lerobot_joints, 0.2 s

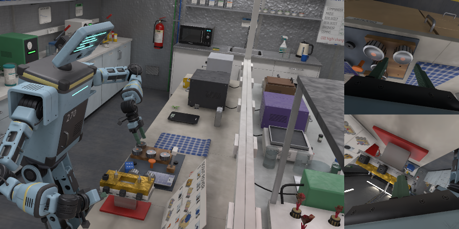R joints 10 55 5 87 126 -80 52, 405 -393 113, 28 91 -32, -77 0 -64, 0. L joints 107 55 -121 135 46 -67 89, 385 227 80, 42 -2 -91, 7 100 1, 69. Torso joints 500. Base. Camera 846 -1487 953, -16 92 -37, 98 20 9
{"right_j1.pos": 10.2, "right_j2.pos": 55.1, "right_j3.pos": 5.3, "right_j4.pos": 86.8, "right_j5.pos": 125.7, "right_j6.pos": -79.5, "right_j7.pos": 51.8, "right_grip.pos": 0, "left_j1.pos": 107.0, "left_j2.pos": 54.7, "left_j3.pos": -120.9, "left_j4.pos": 135.0, "left_j5.pos": 46.0, "left_j6.pos": -67.3, "left_j7.pos": 88.6, "left_grip.pos": 63, "t1.pos": 499.7, "forward.pos": 0.0, "left.pos": 0.0, "turn_left.pos": 0.0}

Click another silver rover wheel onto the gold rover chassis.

{"right_j1.pos": 10.4, "right_j2.pos": 55.2, "right_j3.pos": 5.4, "right_j4.pos": 86.8, "right_j5.pos": 125.8, "right_j6.pos": -79.6, "right_j7.pos": 51.8, "right_grip.pos": 0, "left_j1.pos": 105.3, "left_j2.pos": 53.6, "left_j3.pos": -123.0, "left_j4.pos": 133.5, "left_j5.pos": 42.4, "left_j6.pos": -65.6, "left_j7.pos": 90.4, "left_grip.pos": 63, "t1.pos": 499.1, "forward.pos": 0.0, "left.pos": 0.2, "turn_left.pos": 0.0}
